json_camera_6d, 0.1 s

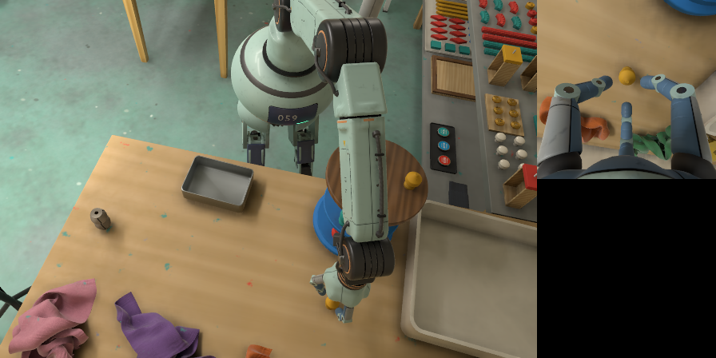R 152 262 889, -6 52 85, 93 35 -15, 46, tips 0 -31 146, 27 16 146, -27 16 146. Base. Camera 962, 6 -52 -85
{"arm": {"position": [0.152, 0.262, 0.889], "rotation": [0.374, -0.780, 0.503, 0.926, 0.347, -0.151], "gripper": 0.046, "thumb": [0.000, -0.031, 0.146], "index": [0.027, 0.016, 0.146], "middle": [-0.027, 0.016, 0.146]}, "base": [0.000, 0.000, 0.000]}

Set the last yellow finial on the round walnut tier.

{"arm": {"position": [0.151, 0.266, 0.896], "rotation": [0.374, -0.778, 0.505, 0.925, 0.347, -0.152], "gripper": 0.046, "thumb": [0.000, -0.032, 0.146], "index": [0.027, 0.015, 0.146], "middle": [-0.026, 0.016, 0.146]}, "base": [0.000, 0.000, 0.000]}
